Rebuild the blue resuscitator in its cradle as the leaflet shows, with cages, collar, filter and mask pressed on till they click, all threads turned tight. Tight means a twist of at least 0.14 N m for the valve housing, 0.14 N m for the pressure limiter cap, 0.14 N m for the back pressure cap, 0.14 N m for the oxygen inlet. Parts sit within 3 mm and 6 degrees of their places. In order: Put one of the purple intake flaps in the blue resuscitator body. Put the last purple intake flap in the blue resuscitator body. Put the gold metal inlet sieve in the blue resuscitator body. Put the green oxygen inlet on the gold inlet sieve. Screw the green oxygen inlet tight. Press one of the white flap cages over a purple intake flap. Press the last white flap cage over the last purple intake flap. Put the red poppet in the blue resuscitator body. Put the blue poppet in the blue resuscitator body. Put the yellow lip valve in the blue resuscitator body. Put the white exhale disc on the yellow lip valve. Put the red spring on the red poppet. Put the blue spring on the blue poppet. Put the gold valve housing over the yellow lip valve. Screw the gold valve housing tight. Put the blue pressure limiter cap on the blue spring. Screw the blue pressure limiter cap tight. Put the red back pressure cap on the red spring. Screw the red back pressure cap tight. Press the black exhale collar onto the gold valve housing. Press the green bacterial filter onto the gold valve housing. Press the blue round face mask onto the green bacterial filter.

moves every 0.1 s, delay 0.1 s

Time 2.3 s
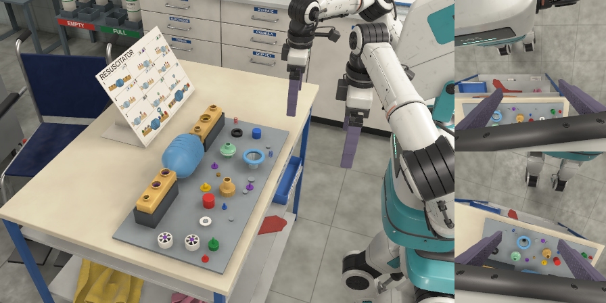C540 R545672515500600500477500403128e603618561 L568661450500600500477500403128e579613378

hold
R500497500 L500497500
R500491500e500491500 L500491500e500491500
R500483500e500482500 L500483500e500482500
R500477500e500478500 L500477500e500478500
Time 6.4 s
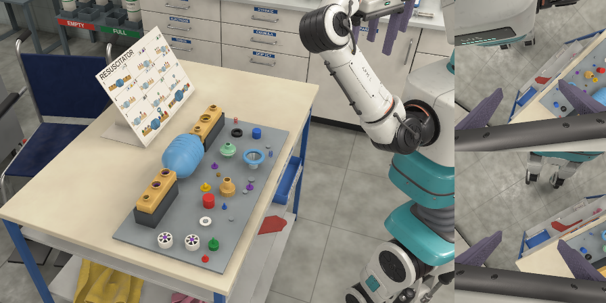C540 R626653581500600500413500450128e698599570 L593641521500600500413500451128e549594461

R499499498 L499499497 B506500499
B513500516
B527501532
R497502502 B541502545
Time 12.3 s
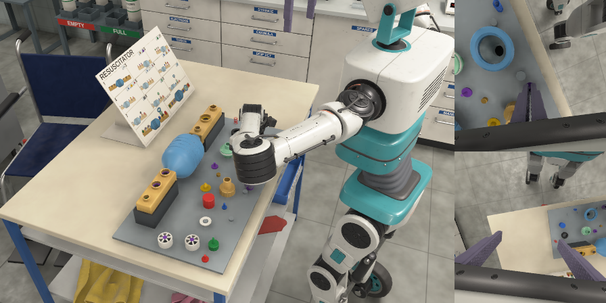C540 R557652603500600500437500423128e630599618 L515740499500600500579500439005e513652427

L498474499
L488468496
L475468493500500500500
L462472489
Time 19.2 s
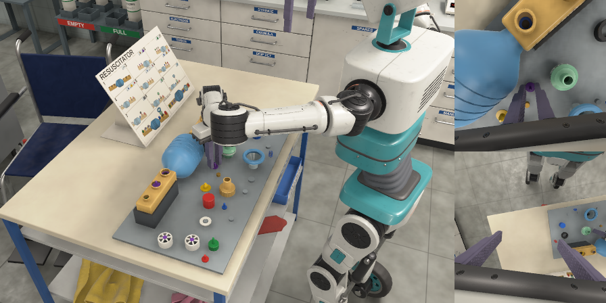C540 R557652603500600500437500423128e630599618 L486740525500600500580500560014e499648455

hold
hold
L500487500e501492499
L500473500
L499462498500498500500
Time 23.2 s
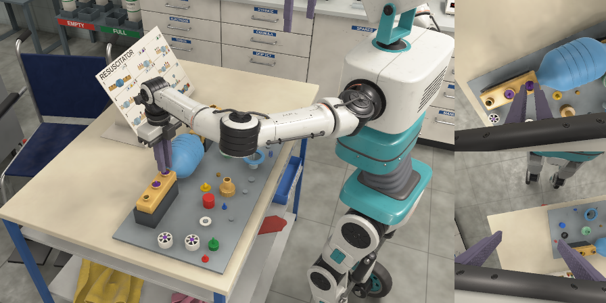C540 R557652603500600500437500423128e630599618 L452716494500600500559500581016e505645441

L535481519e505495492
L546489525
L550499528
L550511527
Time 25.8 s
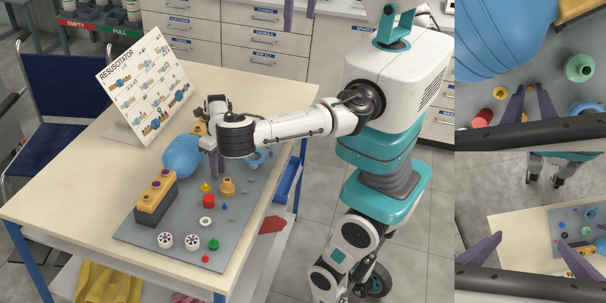C540 R557652603500600500437500423128e630599618 L490742514500600500559500581024e503649444

hold
hold
L500500500500500500497
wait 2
L499490499
L497478497
L492469493
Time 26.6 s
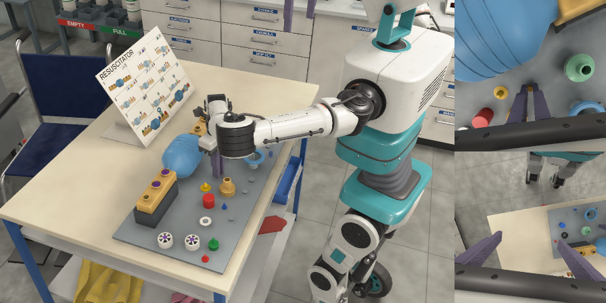C540 R557652603500600500437500423128e630599618 L490740514500600500559500581013e503649444

L486464487
L477464477
L469467470
L465473465e510498485
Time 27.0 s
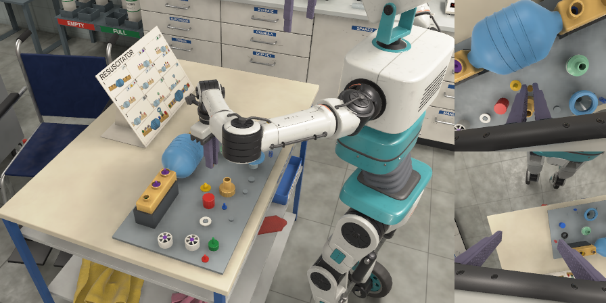C540 R557652603500600500437500423128e630599618 L483725508500600500559500581013e507647437

L463480462e509499487
L460485461e507500490
L459489461
L459493460
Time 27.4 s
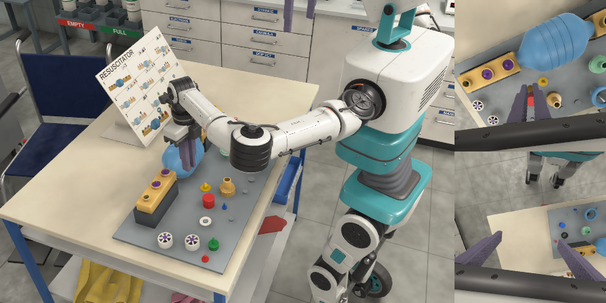C540 R557652603500600500437500423128e630599619 L467715492500600501559499581013e511646431

L460497460
L462500463
L466502468
L474505475
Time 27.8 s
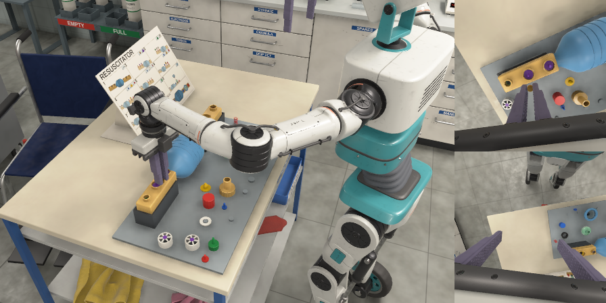C540 R557652603500600500437500423128e630599619 L449713475501600501559499581013e510647432

L482507483
L491505492
hold
L499500500
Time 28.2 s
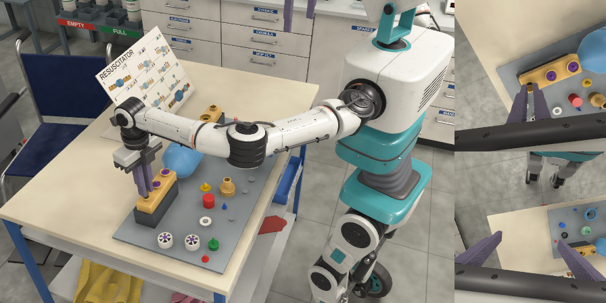C540 R557652603500600500437500423128e630599619 L441715467500600501559499581013e508647435

hold
hold
L500505500
L500510500
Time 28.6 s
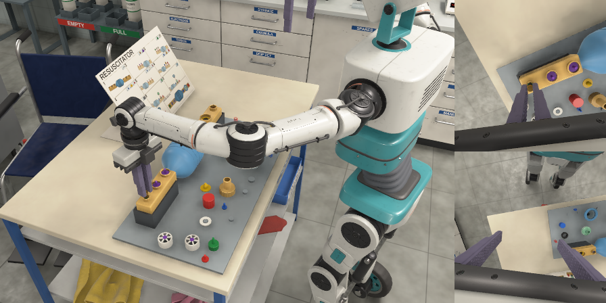C540 R557652603500600500437500423128e630599619 L440715467500600500559500581013e508647435

L500511500
L500508500
L500504500
hold
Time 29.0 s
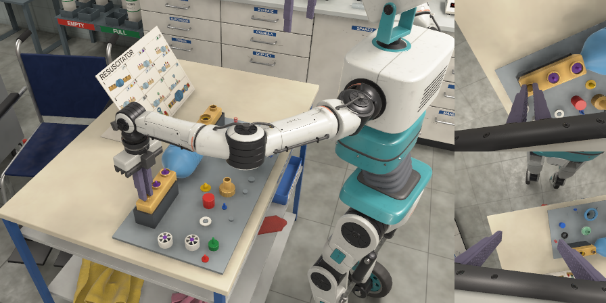C540 R557652603500600500437500423128e630599619 L440719467500600500559500581013e508648435

hold
L500501500500500500509
hold
hold
hold
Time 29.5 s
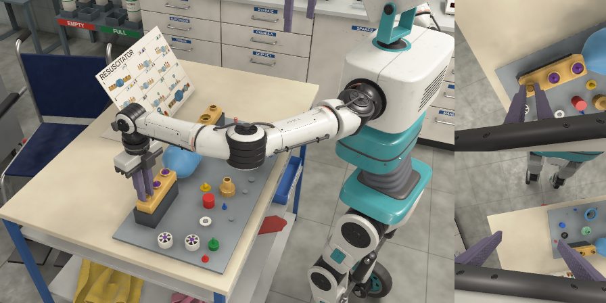C540 R557652603500600500437500423128e630599619 L440720467500600500559500581022e508648435

hold
hold
L500493500
L502487499500499500500
L511487494500494500500
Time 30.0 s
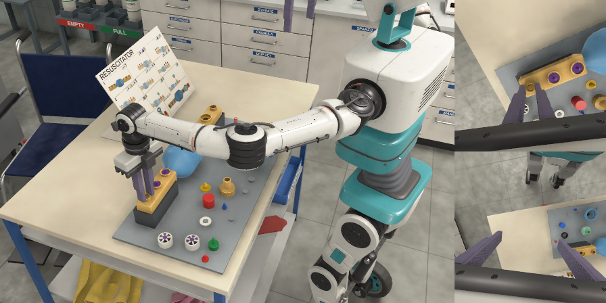C540 R557652603500600500437500423128e630599619 L440719467500600500559500581022e508648435

L522492488500488500522
L535501482500482500500
L543509478500479499500
L546514476500477499500
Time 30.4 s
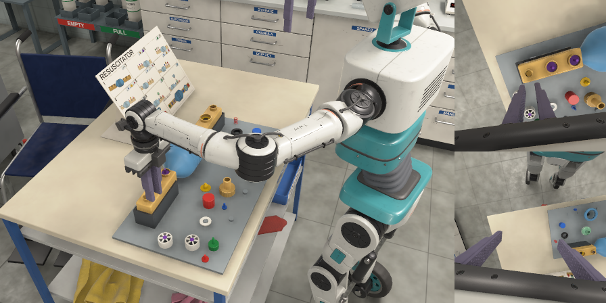C540 R557652603500600500437500423128e630599619 L450716462499600500545500589022e515650425

L546517477500477500500e540527469
L546519477500477499500e541530473
L545519478501478499500e542528478
L542518479500478499500e543522481
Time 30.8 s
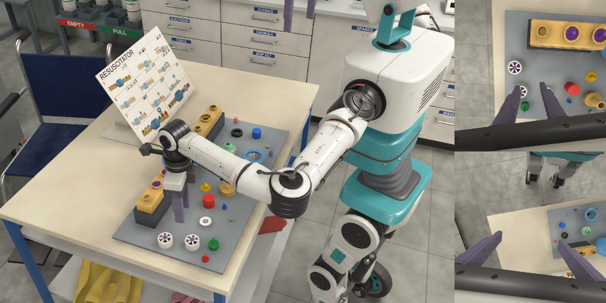C540 R557653603500600500437500423128e630599618 L469723452499600500512500599044e532662410

L537517481500478499500e539518486
L529513485500481499500e531514491
L519509490500486499500e520508495
L510505495500493499500e509503498
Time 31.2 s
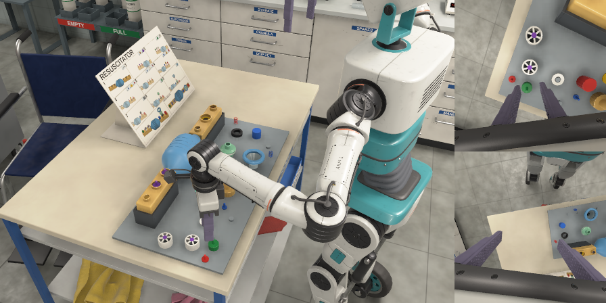C540 R557652603500600500437500423128e630599618 L485730443499600500480499598044e549670403

Le502501500
hold
hold
L500508500
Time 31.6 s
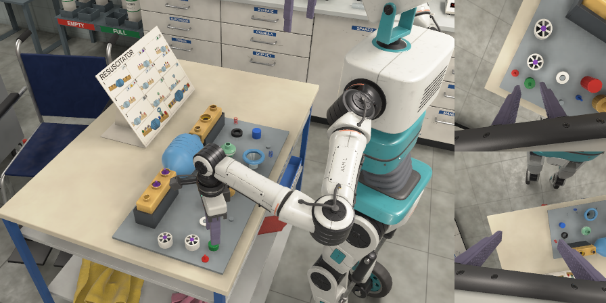C540 R557652603500600500437500423128e630599618 L488731442500600500474500596044e552671403

L500516500
L500520500
L500519500
L500515500e500504501
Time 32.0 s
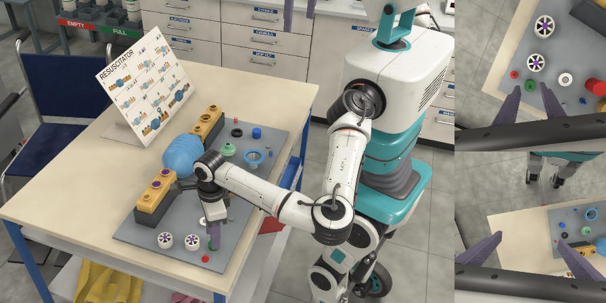C540 R557652603500600500437500423128e630599619 L488737442500600500474500596044e552671403

L500511500
hold
hold
L500500500
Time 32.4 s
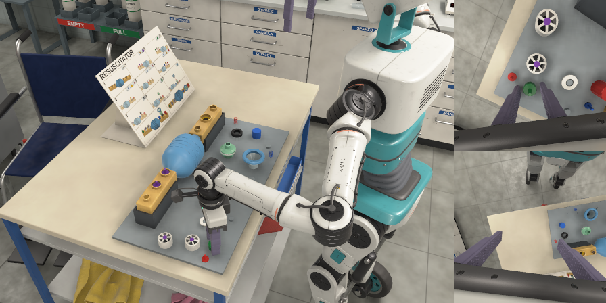C540 R557652603500600500437500423128e630599618 L488742442500600500474500597044e552672403

L500500500500500500478
hold
hold
hold
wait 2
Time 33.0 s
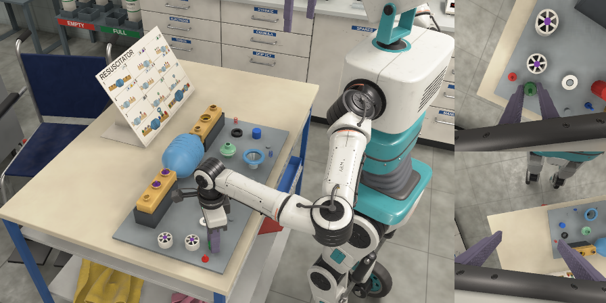C540 R557652603500600500437500423128e630599618 L488741442500600500474500596029e552672403

hold
hold
L500500500500500500490
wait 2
L500488500
L498475501500498500500
L489470506500489500500
L477471512500478500500e471492508
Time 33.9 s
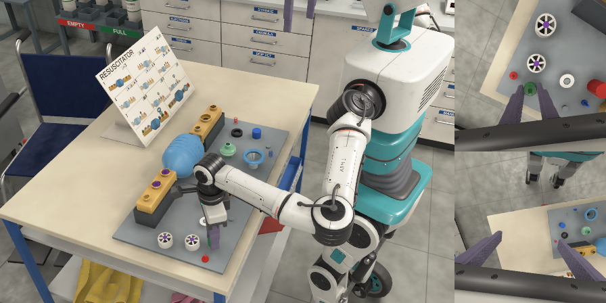C540 R557652603500600500437500423128e630599618 L488736442500600500472499596029e552671403

L465475517499468499500e460488513
L459478521500461499500
L456479523500458500500
L455482524500458501500
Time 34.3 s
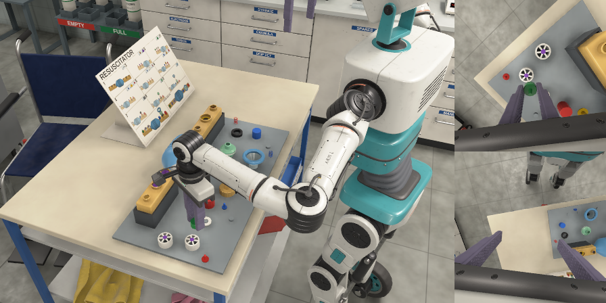C540 R557652603500600500437500423128e630599618 L474725449501600500433500575029e536665408

L454484524499458501500
L454486523499458501500
L457488522500458501500
L462491520500459501500
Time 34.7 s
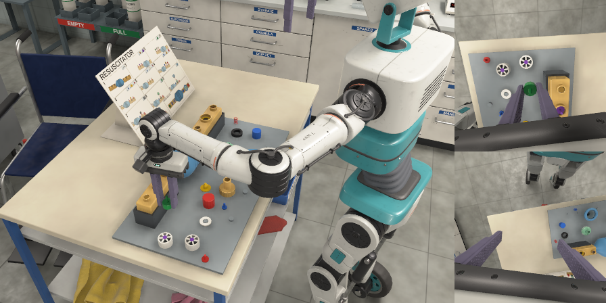C540 R557652603500600500437500423128e630599618 L454717460501600500402501520029e518652421

L470496515500466501500
L479500510500475501500e487489521
L489501505500486501500e495494510
hold
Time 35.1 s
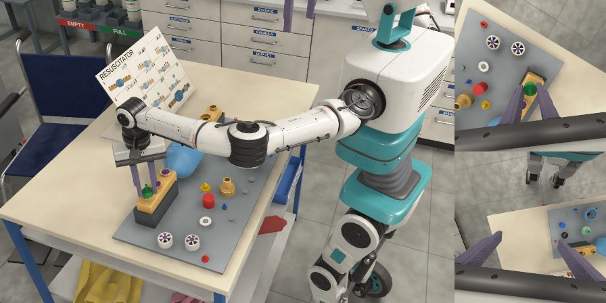C540 R557652603500600500436500423128e630599618 L441716467501600500405501469029e508645435

hold
hold
L500505500500500500500
L501509501
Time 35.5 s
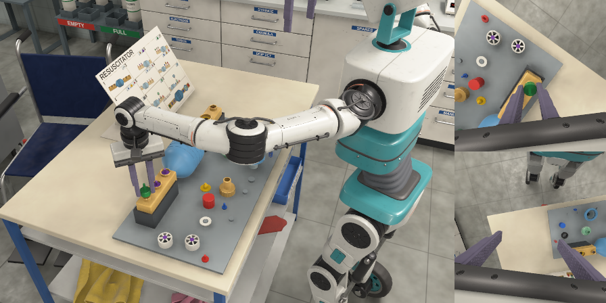C540 R557652603500600500437500423128e630599618 L440715468500600500406500465029e508645435

L501512500
L500511500500504500500
L500507500500525500500
L500502500500547500500
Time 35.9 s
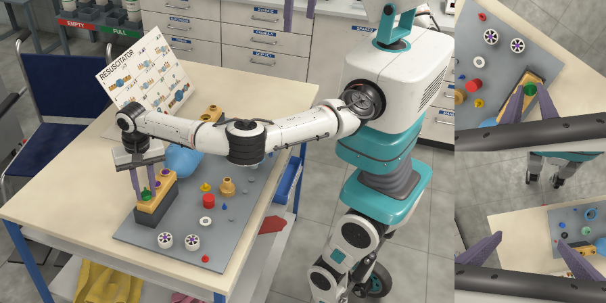C540 R557652603500600500437500423128e630599618 L440720468500600500406500467029e508646435

L500502500500557500500
L500502500500559500500
L500502500500559500500e500499500
L499502500500559500500
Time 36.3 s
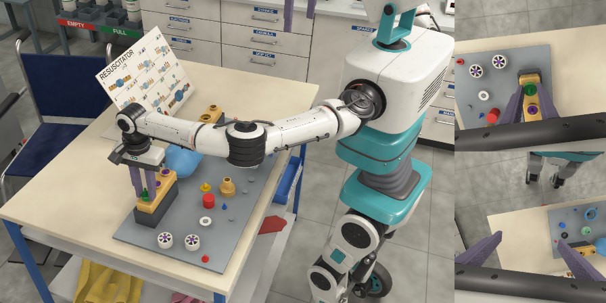C540 R557652603500600500437500423128e630599618 L441720468500600500410500543029e508647435

L499502500500559500500
L500502500500559500500
L500502500500559500500
L500502500500559500500e500499500
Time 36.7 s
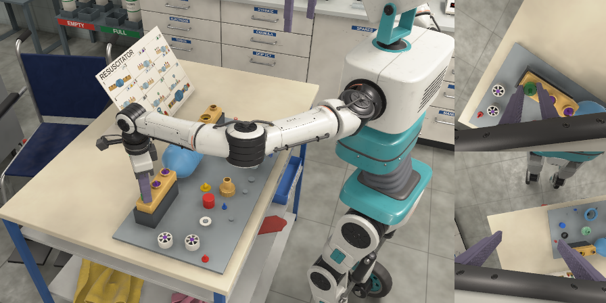C540 R557652603500600500437500423128e630599618 L440720468500600500476500597029e508647435

L500502500500560500500
L500502501500560500500
L500502501500559500500
L500502501500559500500
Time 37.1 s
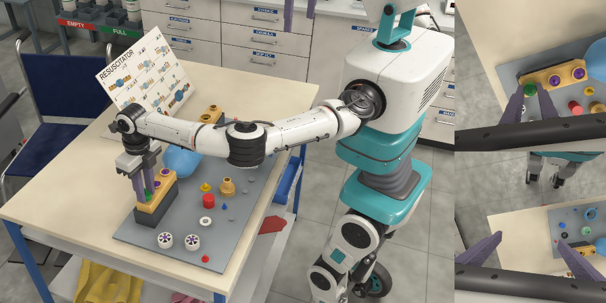C540 R557652603500600500437500423128e630599618 L440720468500600500560500580029e508647435

L500502501500559500500
L500502501500559500500e499499501
L500502501500560500500
L500502501500560500500
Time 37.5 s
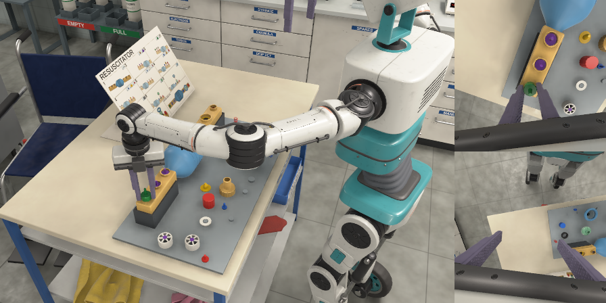C540 R557652603500600500437500423128e630599618 L440720468500600500600500505029e508648435

L500502501500559500500
L500502501500559500500
L501502501500559500500e500498500
L501502501500556500510
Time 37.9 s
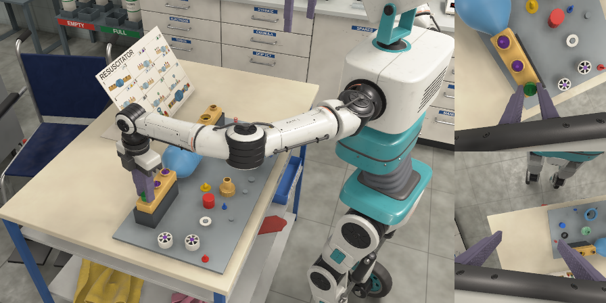C540 R557652603500600500437500423128e630599618 L440720468500600500567500426029e508648435

L501502501500536500508
L500502501500511500500
L500502501500479500500
L501502501500454500500
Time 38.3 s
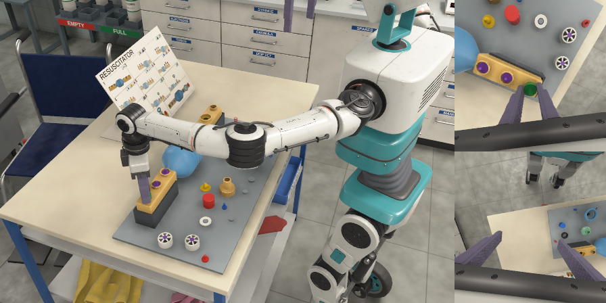C540 R557652603500600500437500423128e630599618 L440720468500600500521500402029e508648435

L501502501500443500500
L501502501500441500500
L500501500500441500500e501496500
L500500500500441500500
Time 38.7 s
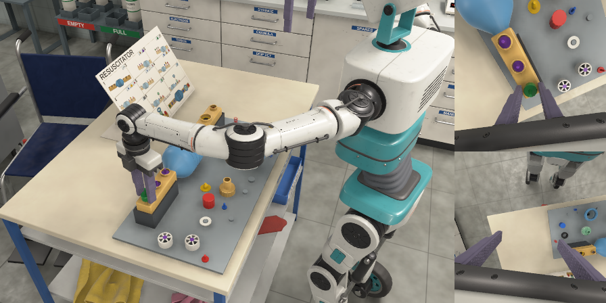C540 R557652603500600500436500423128e630599618 L441721468500600500583500444037e508648435

L499499500500441501500
L500500500500441500500
L500500499500442500500
L500500500500442500500
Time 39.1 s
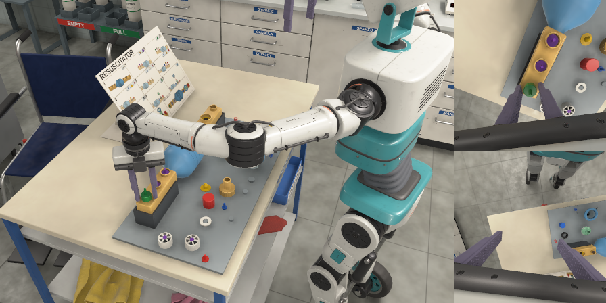C540 R557652603500600500436500423128e630599618 L440721468500600500595500530037e508647435

L500500500500441500500
L500500500500441500500e501496500
L500500500500441500500
L500499501500442501500
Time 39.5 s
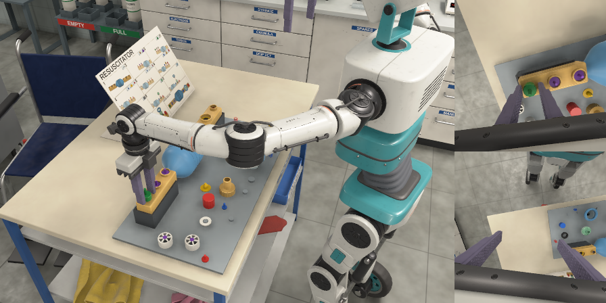C540 R557652603500600500437500423128e630599618 L441721468501600500537500593037e508647435

L500500500500442500500
L500500499500441500500
L500500500500441500500
L500500500500441500500
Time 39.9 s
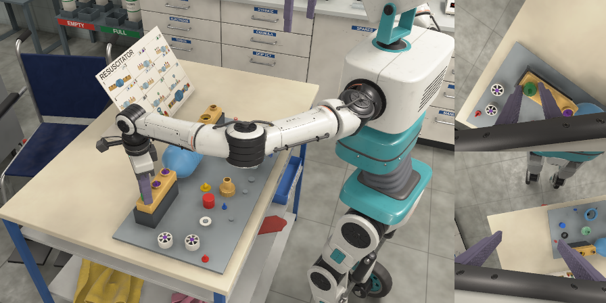C540 R557652603500600500437500423128e630599618 L440721468500600500452500588037e508647435

L500501500500442500500e498497502
L500501500500442500500
L500499500500441500500
L500500500500445499484
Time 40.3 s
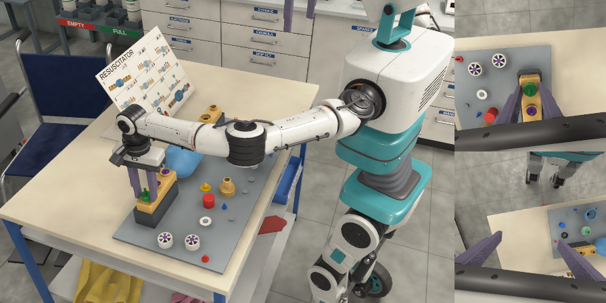C540 R557652603500600500437500423128e630599618 L440721468500600500402500518037e508647435

L500500500500465499500
L500500500500486500500
hold
hold
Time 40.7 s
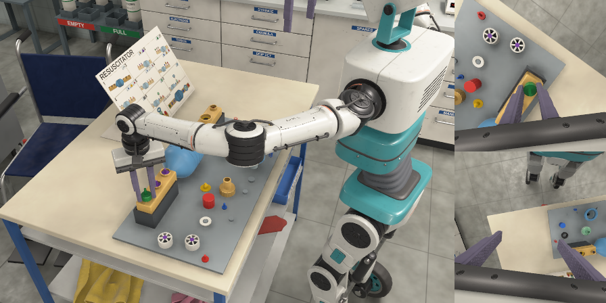C540 R557652603500600500437500423128e630599618 L440721468500600500407500464028e508647435

L500500500
L500500500500500500491
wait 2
L500500500500525500500
L500500500500550500500e501498500
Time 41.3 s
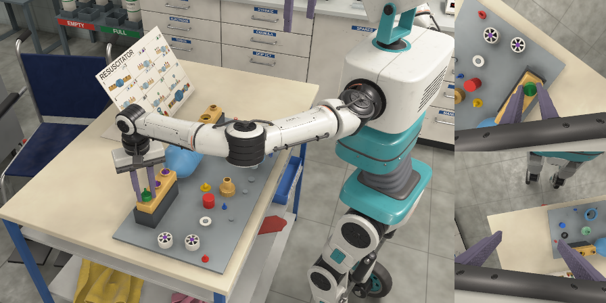C540 R557652603500600500437500423128e630599618 L440721468500600500405500468028e508647435

L500500500500558501500
L500500500500558501500
L500500500500559500500
L500500500500559500500
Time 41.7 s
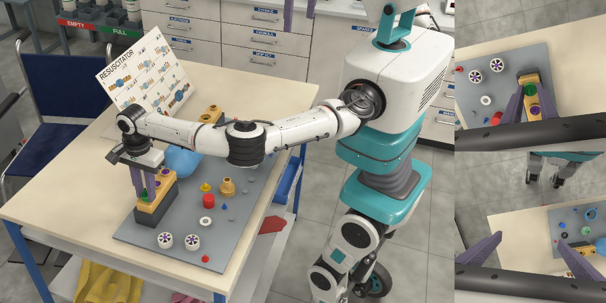C540 R557652603500600500437500423128e630599618 L440721468500600500415500552028e508647435

L500500500500559500500
L500500500501559500500e500498500
L500500500501559500500
L500500500501559500500
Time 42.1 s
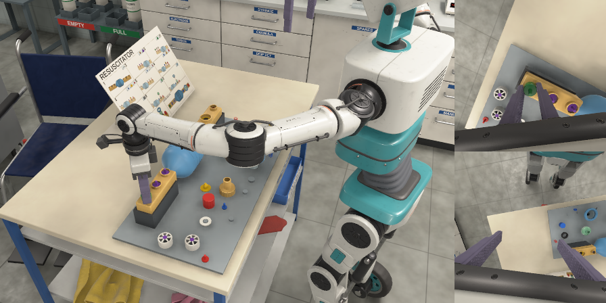C540 R557652603500600500437500423128e630599618 L440721468500600500487500599028e508647435

L500500501501559500500
L500500501501558500500
L500500501500558500500
L500500501500559499500e501498501
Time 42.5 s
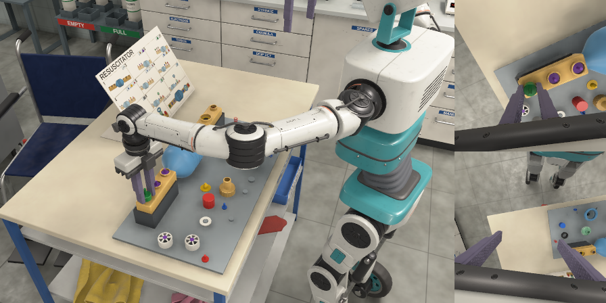C540 R557652603500600500437500423128e630599618 L440721468500600500568500573028e508648435

L500500501500559499500
L500500501500559500500
L501500501500559499500
L501500501500559499500
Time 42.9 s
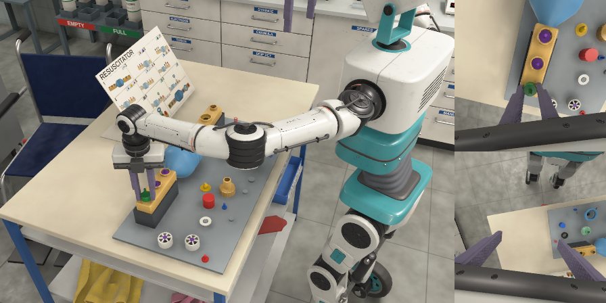C540 R557652603500600500437500423128e630599618 L440721468499600500600501493028e508648435

L500500501500559500500
L500500501500559500500e499499501
L500500501500559500500
L501500501499555500510
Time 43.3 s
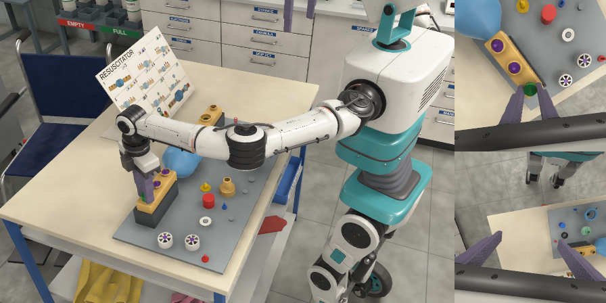C540 R557652603500600500437500423128e630599618 L440721468500600501557501418028e508648435

L501500501499536500509
L500500501500510499500
L500500501500479499500
L500500500499454500500e500496501
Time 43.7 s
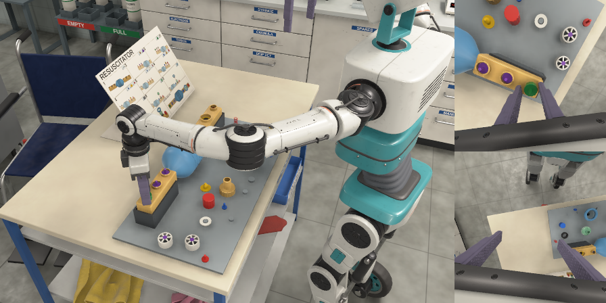C540 R557652603500600500437500423128e630599618 L440721468500600501524501403037e508649435

L500500499499443500500
L500500500500441500500
L500501499500441500500
L500500499500441500500
